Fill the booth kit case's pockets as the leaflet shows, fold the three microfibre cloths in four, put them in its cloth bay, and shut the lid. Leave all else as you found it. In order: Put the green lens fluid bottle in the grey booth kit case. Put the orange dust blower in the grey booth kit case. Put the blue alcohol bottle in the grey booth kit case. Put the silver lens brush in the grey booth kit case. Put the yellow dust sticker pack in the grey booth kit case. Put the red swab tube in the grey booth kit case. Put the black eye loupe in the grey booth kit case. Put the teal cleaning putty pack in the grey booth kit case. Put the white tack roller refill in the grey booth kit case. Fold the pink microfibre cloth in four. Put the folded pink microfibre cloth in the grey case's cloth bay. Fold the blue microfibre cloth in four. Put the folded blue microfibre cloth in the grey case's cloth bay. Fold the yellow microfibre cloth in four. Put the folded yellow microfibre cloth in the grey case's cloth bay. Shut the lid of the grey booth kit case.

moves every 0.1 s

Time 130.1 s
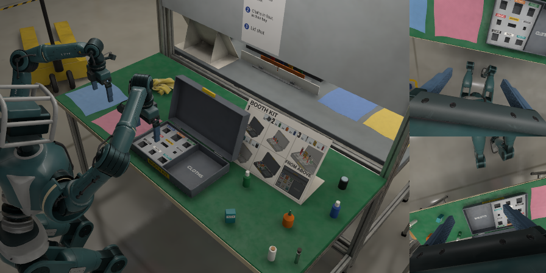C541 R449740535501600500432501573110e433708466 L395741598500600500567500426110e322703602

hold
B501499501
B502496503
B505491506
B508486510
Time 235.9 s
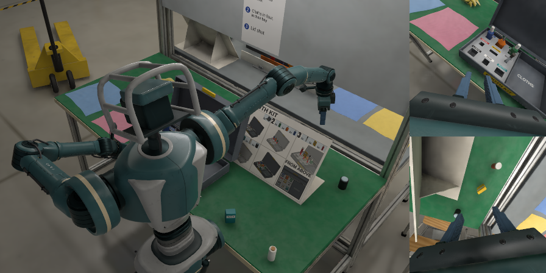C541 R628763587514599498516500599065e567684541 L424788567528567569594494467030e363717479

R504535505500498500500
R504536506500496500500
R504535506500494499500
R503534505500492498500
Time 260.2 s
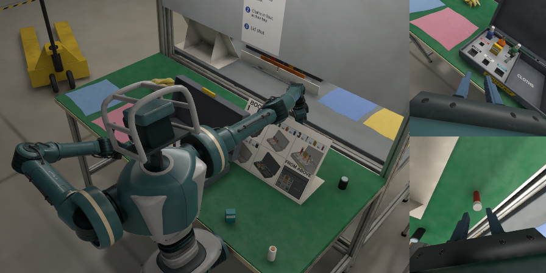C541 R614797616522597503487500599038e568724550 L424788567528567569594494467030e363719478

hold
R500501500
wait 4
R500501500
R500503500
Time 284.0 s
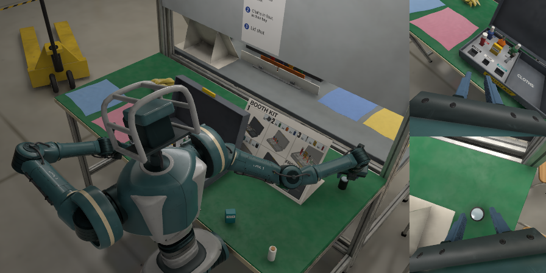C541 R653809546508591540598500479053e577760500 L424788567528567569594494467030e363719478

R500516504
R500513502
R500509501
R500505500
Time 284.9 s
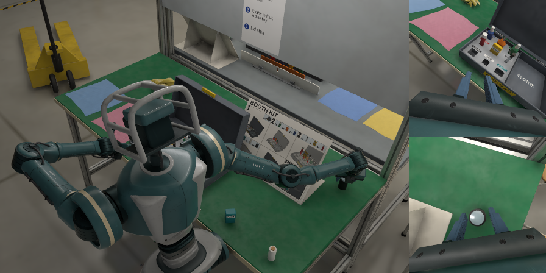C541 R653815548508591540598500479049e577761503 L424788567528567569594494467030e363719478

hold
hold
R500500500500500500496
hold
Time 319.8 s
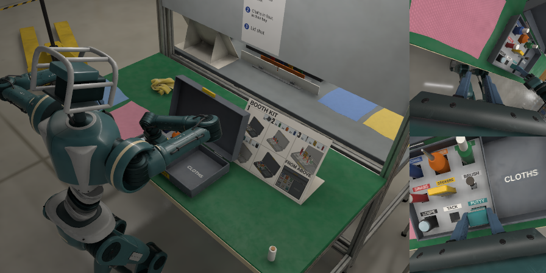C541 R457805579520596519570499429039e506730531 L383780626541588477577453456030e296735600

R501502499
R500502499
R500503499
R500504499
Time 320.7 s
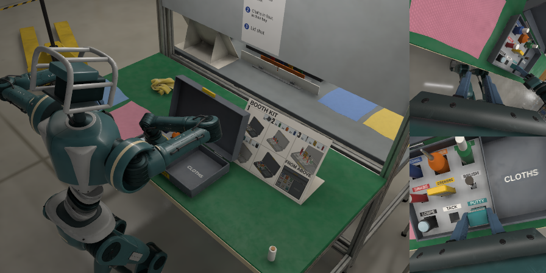C541 R457805579520596520570500429039e506730531 L383780626541588477577453456030e296735600

R500504499
R501501499
hold
R501501499
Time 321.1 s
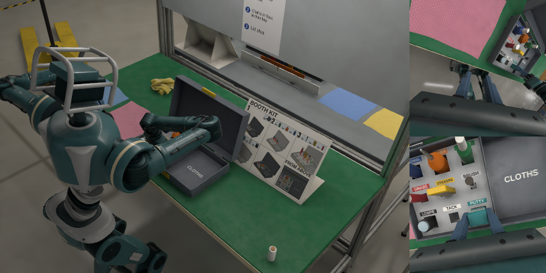C541 R457805579520596520570500429039e506730531 L383780626541588477577453456030e296735600

hold
R501502499
R500503499
R500504499
R500505499499501500500
R501506499
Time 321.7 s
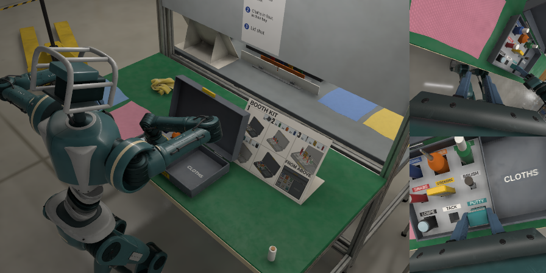C541 R457805579520596520570500429039e506730530 L383780626541588477577453456030e296735600

hold
hold
R500504499
R500502499
R500500499
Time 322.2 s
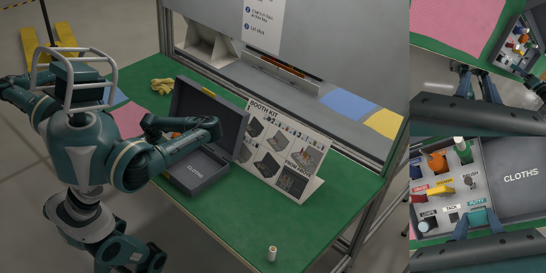C541 R457806579520596520570500428039e507730530 L383780626541588477577453456030e296735600

R501499499
R500498500
hold
hold
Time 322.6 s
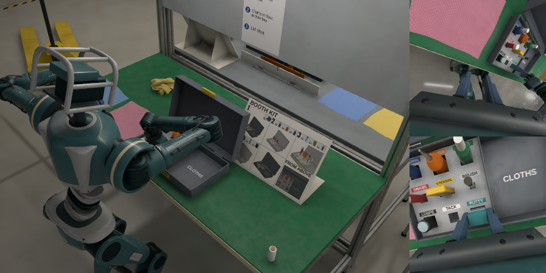C541 R457805579520596519570499428039e506730530 L383780626541588477577453456030e296735600

hold
R501500501
hold
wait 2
R500501500
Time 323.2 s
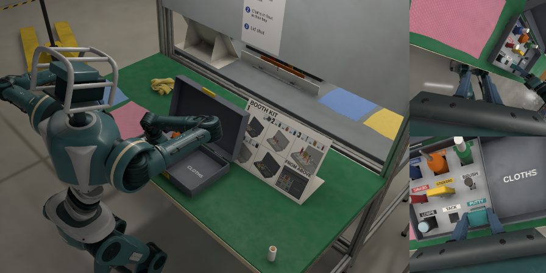C541 R457805579520596519570499428039e506730530 L383780626541588477577453456030e296735600

R500502500
R500503500
R500503500
R500503500
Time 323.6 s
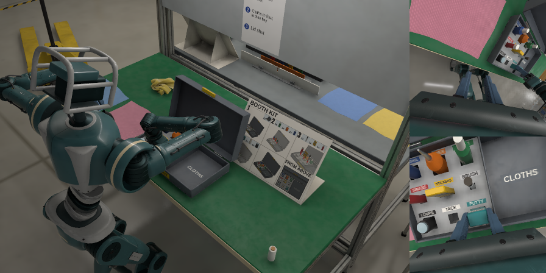C541 R457806579520596519570499428039e506731530 L383780626541588477577453456030e296735600

R500503500
hold
hold
hold
R500502500
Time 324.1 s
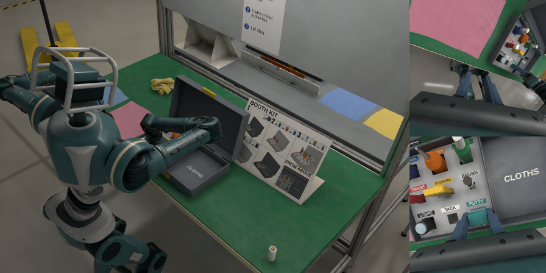C541 R457807579520596519570499428039e506731531 L383780626541588477577453456030e296735600

R500504500
R500506500
R500506500
R500506500
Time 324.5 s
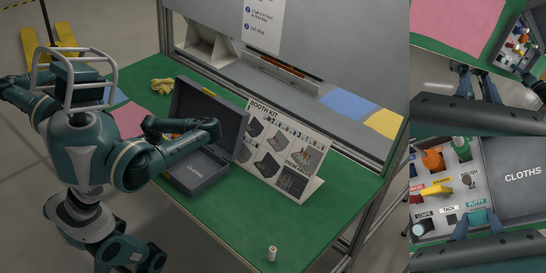C541 R457809579520596519570500428039e506733531 L383780626541588477577453456030e296735600

R500506500
R500506499
R500505499
R500503500
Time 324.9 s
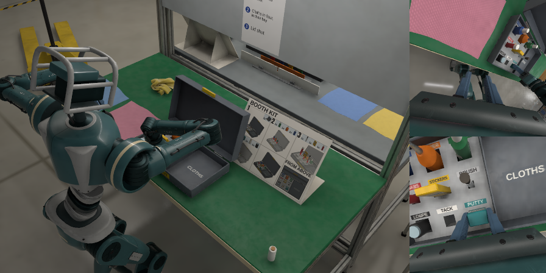C541 R457811579520596519570499428039e506734531 L383780626541588477577453456030e296735600

hold
hold
hold
R500501500500500500510
R500501500500500500509
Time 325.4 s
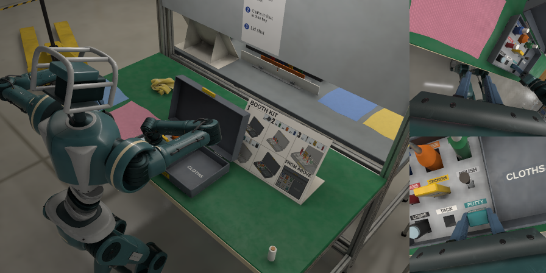C541 R457812579520596519570499428041e506734531 L383780626541588477577453456030e296735600

hold
hold
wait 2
R500497500
R500494500e501492500
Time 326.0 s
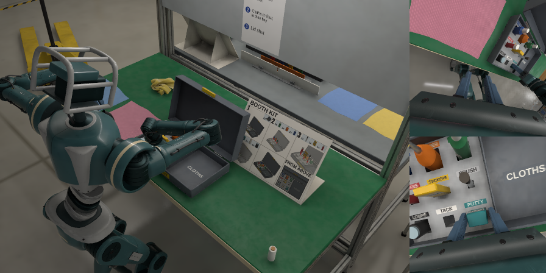C541 R457812579520596519570499428048e506734531 L383780626541588477577453456030e296735600

R500489500
R500485500
R503481499
R506481496
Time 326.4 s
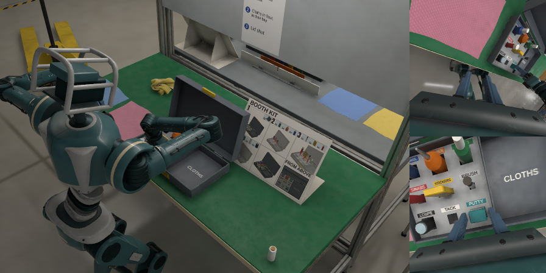C541 R458806579520596519570499428048e507730530 L383780626541588477577453456030e296736600

R512483492
R518487489
R523490487
R526491485
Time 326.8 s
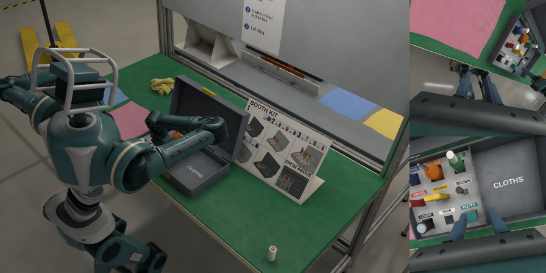C541 R463800575520596519570499428048e512726522 L383780626541588477577453456030e296736600

R527493482500499500500
R528494481e516492465
R528495480500498500500e514492464
R528496478500498500503
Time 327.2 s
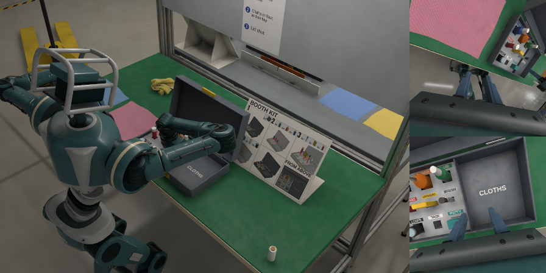C541 R476797567519596519571500430048e519723508 L383780626541588477577453456030e296736600

R528498476500497500500
R529499474500497499500
R529499474500497499500
R528499475500497500500e504500454
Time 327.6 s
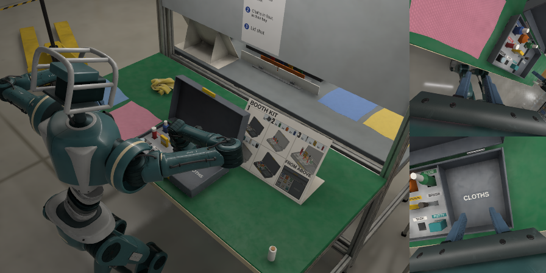C541 R488796556519596520574500433051e523724489 L383780626541588477577453456030e296736600

R528499475500497500500e501499454
R529499474500497500504
R529499473500497499500
R528499473
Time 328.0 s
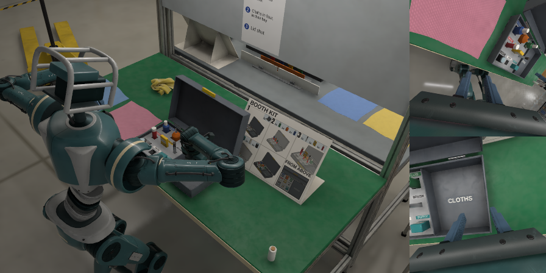C541 R500796546518596522577500436055e523725469 L383780626541588477577453456030e296736600

R527499472500498500500
R527499470
R527499468
R526499468499500499500
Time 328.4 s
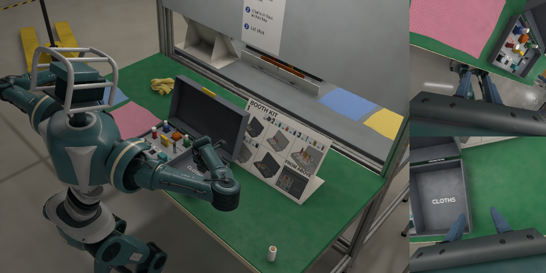C541 R511795533517596522578501438055e517729449 L383780626541588477577453456030e296736600

R526499468
R526499468
R526499468
R526499468
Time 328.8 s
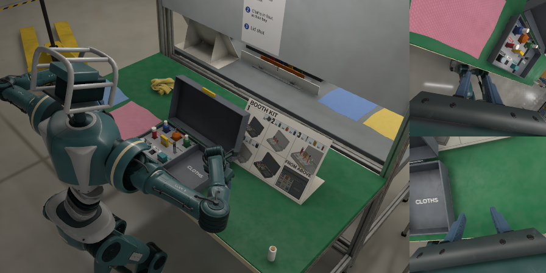C541 R522795520517596522578500438055e508733434 L383780626541588477577453456030e296736600

R526499468e476514474
R526499468
R526499468
R525499468
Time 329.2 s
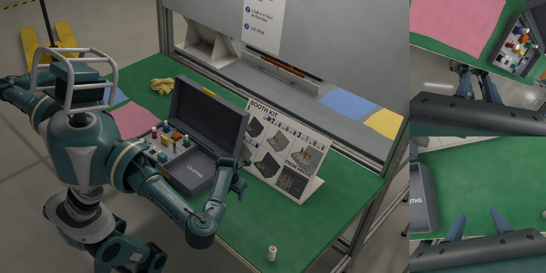C541 R533795507517596522578500438055e499738424 L383780626541588477577453456030e296736600

R525499467
R525500467
R525500466500498499500e485507490
R524501465500497499500e486507491
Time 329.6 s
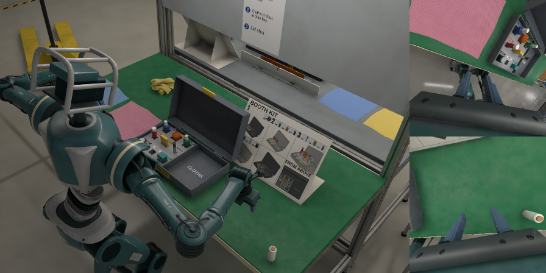C541 R543794493517596522579500439055e492741419 L383780626541588477577453456030e296736600

R523501463500497500500e487506492
R522501463500497500500e489506494
R522501463500496500500
R522502463499496500500
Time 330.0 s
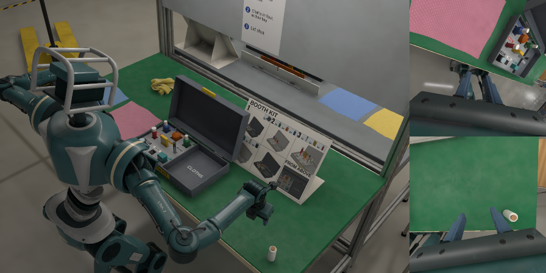C541 R551795480516596523582500442055e487743416 L383780626541588477577453456030e296736600

R522502465499497499500
R520503469500497499500
R518505474e501502501
R516506479500499500500e504503503
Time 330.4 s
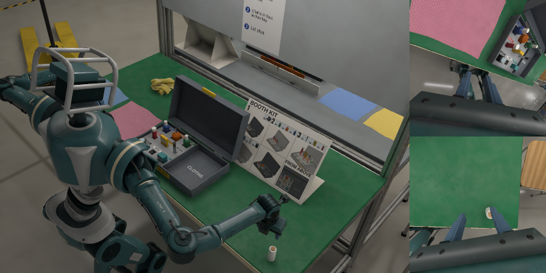C541 R561796465515596524584500446055e487743416 L383780626541588477577453456030e296736600

R513507485
R510506489
R506505493
R504503496
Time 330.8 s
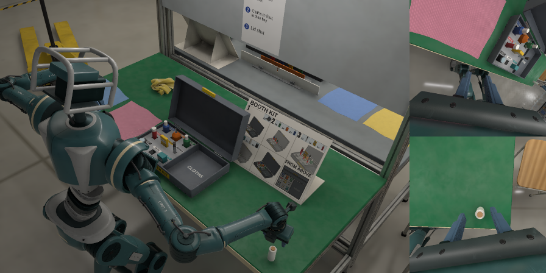C541 R565799460515596524585500447055e489743417 L383780626541588477577453456030e296736600

R502501498
hold
hold
R500502500
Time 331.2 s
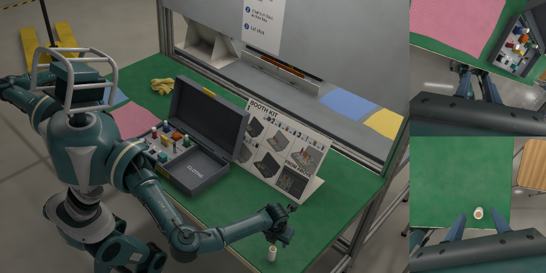C541 R566799459515596523585500447055e489743417 L383780626541588477577453456030e296736600

R499504500500500500496
R499507499
R498510499500500500496
R498514498
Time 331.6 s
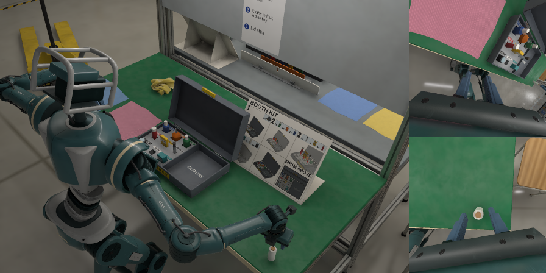C541 R566802459515596523585500447048e488743417 L383780626541588477577453456030e296736600

R498516499
R499517499e501504501
R500517499
R500515499
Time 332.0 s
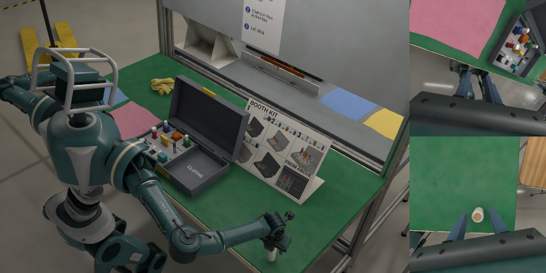C541 R565810458515596523585500447048e489744417 L383780626541588477577453456030e296736600

R499513500500500500497
R499510500
R500506500
R500503500
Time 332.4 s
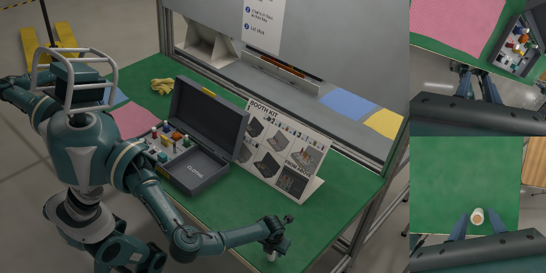C541 R565813458515596524585500447045e489744417 L383780626541588477577453456030e296736600

hold
hold
hold
R500500500500500500497
R500500500500500500497
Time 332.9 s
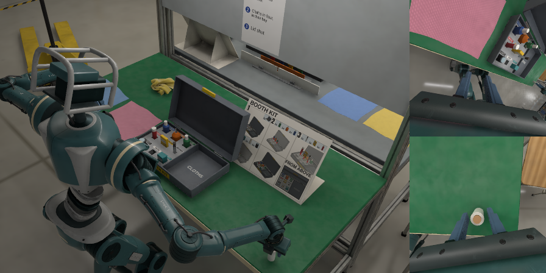C541 R565814458515596524585500447042e489744417 L383780626541588477577453456030e296736600

R500500500500500500497
hold
R500500500500500500497
hold
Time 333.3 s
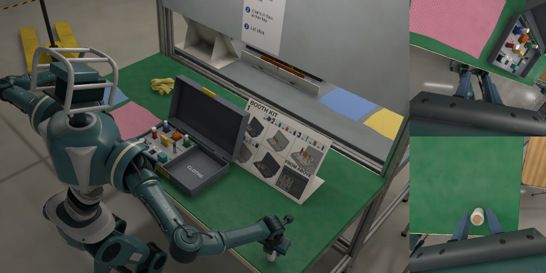C541 R565814458515596524585500447036e489744417 L383780626541588477577453456030e296736600

R500500500500500500497
hold
R500500500500500500497
hold
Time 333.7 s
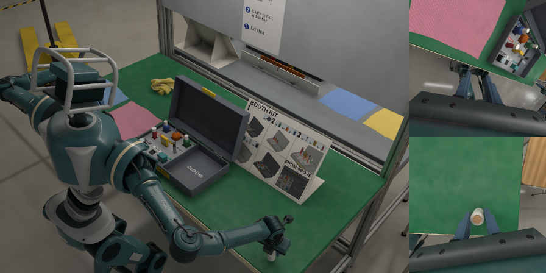C541 R565814458515596524585500447030e489744417 L383780626541588477577453456030e296736600

R500500500500500500497
hold
R500500500500500500497
hold
R500500500500500500497
R500500500500500500497
R500500500500500500497
R500500500500500500497
R500500500500500500497
R500500500500500500497
R500500500500500500497
R500499500500500500497
R501497500500500500497
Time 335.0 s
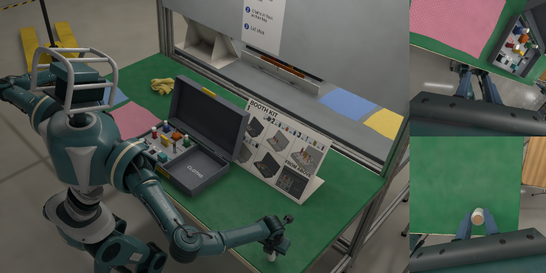C541 R565813458515596524585500447026e489744417 L383780626541588477577453456030e296736600

R501494500500500500497
R500491500500500500497
R500488501500500500497
R501486501500500500497
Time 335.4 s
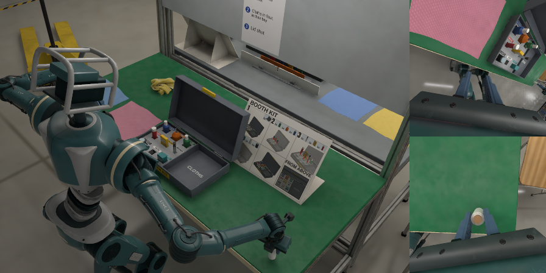C541 R565811458515596524585500447026e489743417 L383780626541588477577453456030e296736600

R499485503500500500497
R497485507500500500497e498502499
R492485513e498502499
R487486522e498502499
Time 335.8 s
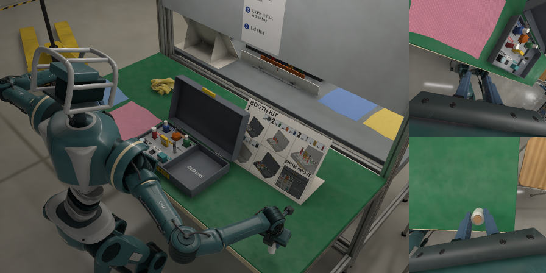C541 R564804460515596524585500447026e488743417 L383780626541588477577453456030e296736600

R482487530
R478487535
R476487538
R475489538e503500502
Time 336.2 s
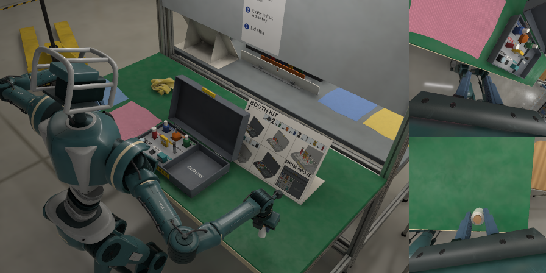C541 R556799473515596523585499447026e487742416 L383780626541588477577453456030e296736600

R475492538
R474495537
R473497536
R473498536
